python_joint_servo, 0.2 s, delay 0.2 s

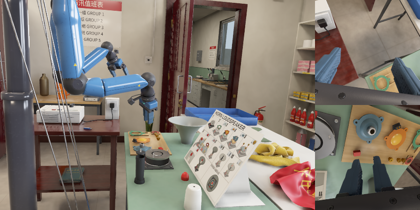R joints -4 -2 101 18 -87 -8, 467 -121 192, 19 32 -93, -25 93 27, 23. L joints 15 -7 135 -14 -90 -157, 450 368 380, 52 38 -77, 66 -75 8, 94. Torso joints 845. Base. Camera 13 -1237 493, 40 90 -18, 92 -40 5
right.servo_j([-0.067, -0.030, 1.762, 0.313, -1.513, -0.137])
right.gripper.move(0.023)
left.servo_j([0.261, -0.125, 2.363, -0.236, -1.579, -2.733])
left.gripper.move(0.094)
torso.move(0.845)
base.move(0.000, 0.000, 0.000)

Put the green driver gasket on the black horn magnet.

right.servo_j([-0.292, -0.015, 1.674, 0.355, -1.296, 0.727])
left.servo_j([0.432, -0.204, 2.356, -0.179, -1.373, -2.789])
